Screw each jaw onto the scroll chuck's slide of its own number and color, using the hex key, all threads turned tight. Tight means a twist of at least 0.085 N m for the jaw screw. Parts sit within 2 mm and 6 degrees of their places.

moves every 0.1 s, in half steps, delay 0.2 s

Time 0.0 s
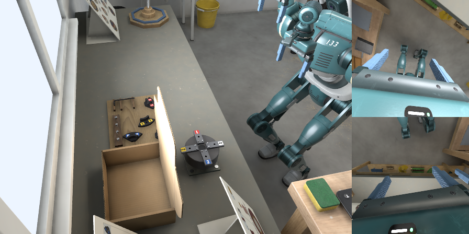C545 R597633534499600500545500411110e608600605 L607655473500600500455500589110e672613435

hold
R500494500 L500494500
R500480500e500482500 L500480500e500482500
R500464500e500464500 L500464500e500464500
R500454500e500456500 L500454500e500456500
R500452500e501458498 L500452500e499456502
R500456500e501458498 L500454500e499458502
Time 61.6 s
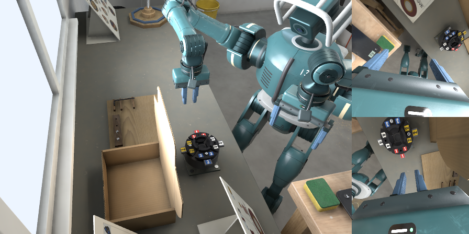C545 R511662431500600499402500478024e499613508 L577640376500600500427500568110e651601367

R396528541e493534535
R395544523e491532513
R396554507500500500500e488528496
R397562497e486522479
R402568488
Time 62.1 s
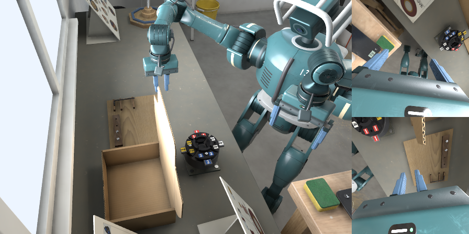C545 R487663448500600500402500478024e497622521 L577640376500600500427500568110e651601367

R406572481
R408574477
R410578474
R420580475
R430586478
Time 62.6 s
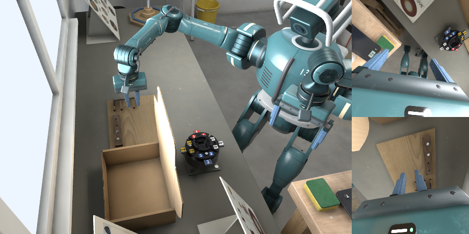C545 R457683445501600500402501478024e493628511 L577640376500600500427500568110e651601367

R448576483
R472558489
R489534494
hold
R501504498
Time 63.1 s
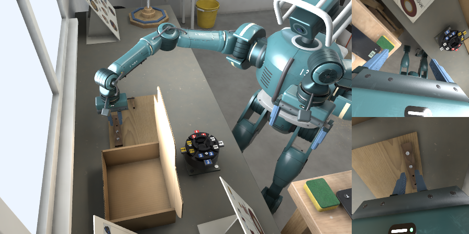C545 R442701441501600500402501478024e491639496 L577640376500600500427500568110e651601367

hold
hold
R499516497
R500532496
R499538497
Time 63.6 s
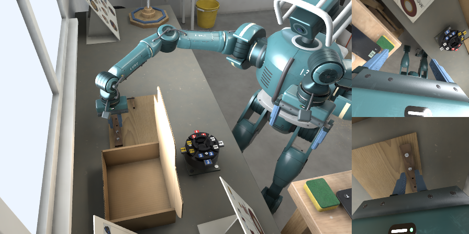C545 R442704440500600500402500478024e491639496 L577640376500600500427500568110e651601367

R500532500
R500518500
R500506500500500500476
hold
hold
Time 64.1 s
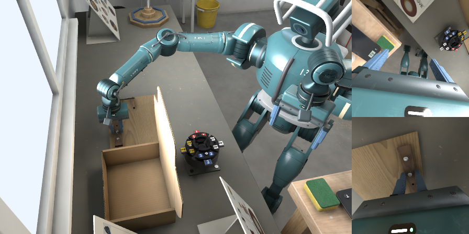C545 R441712440500600500402500478024e491643495 L577640376500600500427500568110e651601367

hold
hold
hold
hold
hold
R500498500
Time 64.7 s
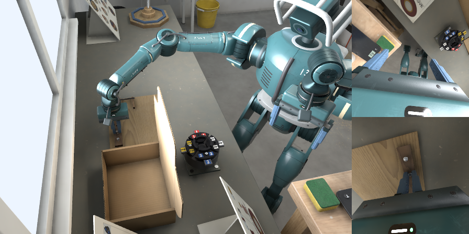C545 R441712440500600500402500478010e491643495 L577640376500600500427500568110e651601367

R500486500
R502470501
R508446502e503468511
R513428505
R522410510
